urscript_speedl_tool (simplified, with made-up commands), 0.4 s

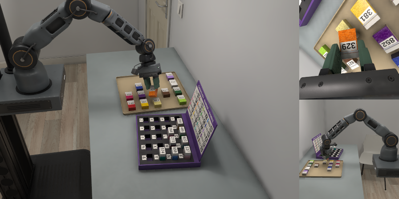R 25 715 1092, 20 91 -36, -86 34 38, 33. Base. Camera 804, 1 59 81, 100 -2 0

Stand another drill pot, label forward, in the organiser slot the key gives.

speedl(in_tool([0.195, -0.094, 0.060, -0.02, -0.40, 0.63]), a=5)
rq_move(175)
set_base([0.000, 0.000, 0.000])
